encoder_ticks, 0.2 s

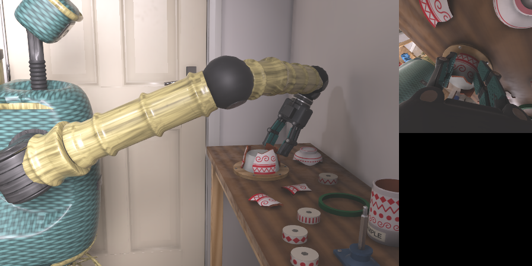R joints 116 7 67 70 141 102 12, 736 100 70, -46 -8 -88, 63 -74 -26, 49. Torso joints 379. Camera 457 -1226 459, 3 97 -25, 100 -3 0
3366,2133,2811,2846,3647,3210,2190,49,379

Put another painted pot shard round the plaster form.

3365,2134,2811,2849,3647,3207,2190,63,379
